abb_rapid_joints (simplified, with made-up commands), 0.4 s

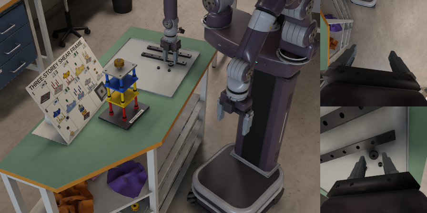R joints 91 36 66 79 -16 0 -88, 58 -465 824, 0 0 -100, -24 97 0, 48. L joints 4 30 11 102 0 38 -4, 461 213 1075, 0 0 -100, 0 100 0, 94. Torso joints 832. Base. Camera 1354 778 2031, -53 -55 -65, -70 71 -2
T_ROB_R: MoveAbsJ [90.6,35.7,65.6,79.0,-16.1,-0.4,-88.3], v10, fine, tool0;
T_ROB_R: g_MoveTo 48.0;
T_ROB_L: MoveAbsJ [3.6,29.8,10.5,101.8,-0.1,37.9,-3.5], v10, fine, tool0;
T_ROB_L: g_MoveTo 94.0;
Set_torso [831.8];
Set_base [0.0,0.0,0.0];

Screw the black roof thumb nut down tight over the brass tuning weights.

T_ROB_R: MoveAbsJ [90.5,39.2,68.2,72.9,-16.1,-0.5,-88.2], v80, fine, tool0;
Set_base [0.0,-0.1,0.0];
